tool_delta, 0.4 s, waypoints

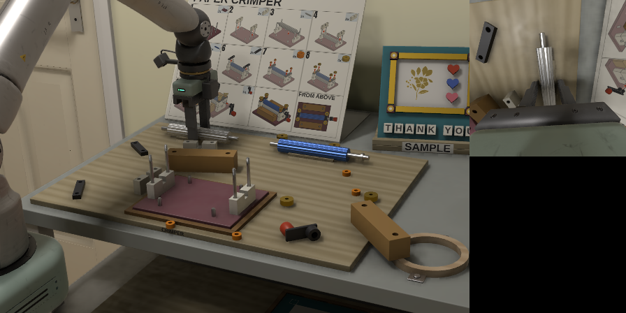R -105 578 1563, 0 100 0, 47 0 88, 41. Camera 611, -2 38 92, 100 5 0

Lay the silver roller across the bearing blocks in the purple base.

R500500500500500500478
